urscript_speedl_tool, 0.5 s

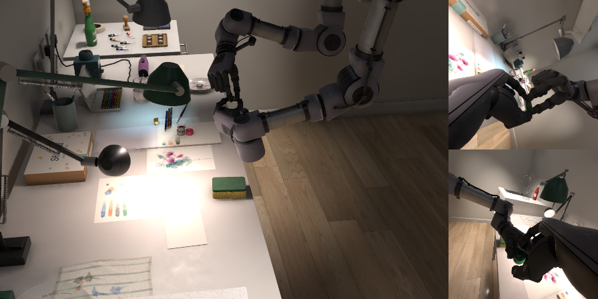R 19 678 1427, 24 90 -36, -45 -23 -86, 26, tips 15 18 124, 23 75 126, 5 43 74, -11 40 66, -27 37 59. L 21 693 1419, 30 -17 94, 93 -18 -33, 11, tips 14 -29 124, 22 -65 125, 5 -45 63, -12 -43 56, -28 -40 51. Base. Camera 870, -1 52 85, 100 1 0

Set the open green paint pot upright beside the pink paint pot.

speedl(in_tool([-0.002, 0.001, 0.000, 0.00, 0.00, 0.00]), a=5) # right
rq_move(208) # right
set_thumb([0.000, 0.010, 0.000]) # right
set_index([-0.001, -0.018, 0.000]) # right
set_middle([0.000, 0.000, 0.000]) # right
set_ring([0.000, 0.000, 0.000]) # right
set_little([0.000, 0.000, 0.000]) # right
speedl(in_tool([0.000, 0.000, 0.000, 0.00, 0.00, 0.00]), a=5) # left
rq_move(255) # left
set_thumb([0.000, 0.000, 0.000]) # left
set_index([0.000, 0.000, 0.000]) # left
set_middle([0.000, 0.000, 0.000]) # left
set_ring([0.000, 0.000, 0.000]) # left
set_little([0.000, 0.000, 0.000]) # left
set_base([0.000, 0.000, 0.000])
